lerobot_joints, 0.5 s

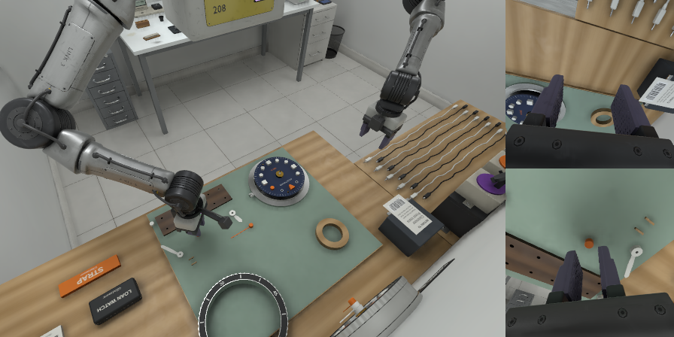R joints 20 56 -59 105 47 -70 2, 355 -330 70, 0 0 -100, 70 -72 0, 23. L joints 73 49 -105 107 70 -68 -22, 450 248 191, 0 1 -100, 100 9 0, 60. Torso joints 569. Base. Camera 736 -409 756, -52 37 -77, 56 83 2
{"right_j1.pos": 19.5, "right_j2.pos": 56.0, "right_j3.pos": -58.9, "right_j4.pos": 105.1, "right_j5.pos": 47.3, "right_j6.pos": -70.0, "right_j7.pos": 1.9, "right_grip.pos": 24, "left_j1.pos": 72.6, "left_j2.pos": 49.3, "left_j3.pos": -104.8, "left_j4.pos": 107.1, "left_j5.pos": 69.5, "left_j6.pos": -67.7, "left_j7.pos": -21.6, "left_grip.pos": 64, "t1.pos": 569.3, "forward.pos": 0.0, "left.pos": 0.0, "turn_left.pos": 0.0}

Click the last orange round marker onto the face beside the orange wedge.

{"right_j1.pos": 18.4, "right_j2.pos": 52.7, "right_j3.pos": -60.0, "right_j4.pos": 98.9, "right_j5.pos": 45.4, "right_j6.pos": -66.4, "right_j7.pos": 0.1, "right_grip.pos": 24, "left_j1.pos": 72.6, "left_j2.pos": 49.3, "left_j3.pos": -104.8, "left_j4.pos": 107.1, "left_j5.pos": 69.5, "left_j6.pos": -67.7, "left_j7.pos": -21.6, "left_grip.pos": 64, "t1.pos": 569.3, "forward.pos": 0.0, "left.pos": 0.0, "turn_left.pos": 0.0}
